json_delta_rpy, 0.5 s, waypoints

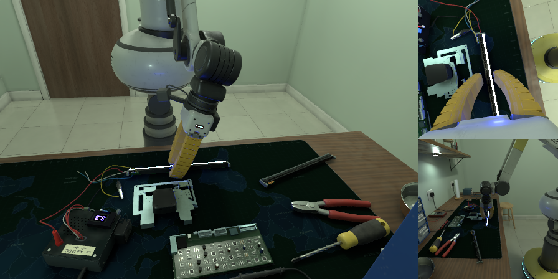R 13 -569 8, -33 -1 -94, 2 100 -2, 27. Camera -28 -1039 395, 21 82 -54, 98 -21 5

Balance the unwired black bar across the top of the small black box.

{"arm": {"position": {"x": 9.7, "y": -1.6, "z": 42.9}, "rotation": {"roll": -0.5, "pitch": 0.2, "yaw": -0.2}, "grip": 0.27}}
